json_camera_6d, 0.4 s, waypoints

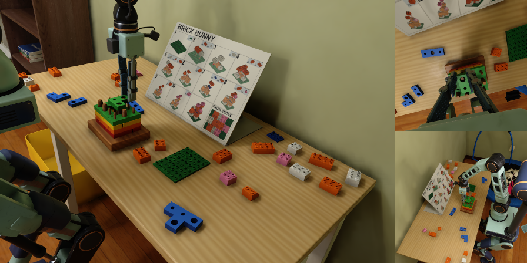R -208 -119 937, -8 84 53, 64 45 -62, 28. Base. Camera 539, 7 -84 -53
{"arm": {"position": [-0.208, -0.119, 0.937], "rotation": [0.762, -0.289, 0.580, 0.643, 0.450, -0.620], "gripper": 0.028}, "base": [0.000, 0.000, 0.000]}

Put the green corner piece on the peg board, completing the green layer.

{"arm": {"position": [-0.210, -0.105, 0.946], "rotation": [0.762, -0.290, 0.579, 0.642, 0.450, -0.620], "gripper": 0.020}, "base": [0.000, 0.000, 0.000]}
